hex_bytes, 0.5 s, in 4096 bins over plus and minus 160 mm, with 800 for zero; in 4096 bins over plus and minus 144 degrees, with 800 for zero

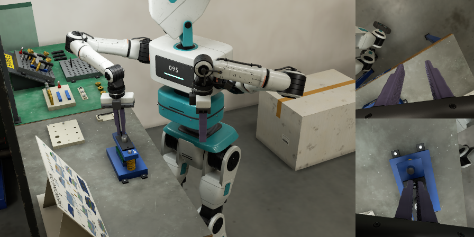R -253 1003 1620, 2 100 -1, 100 -2 -1, 8. L 70 857 1350, 0 100 0, -2 0 -100, 44. Base. Camera 1994, -1 51 86, 100 2 0

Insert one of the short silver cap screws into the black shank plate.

8067FE845800800800FFC800800800800800800A79800800800
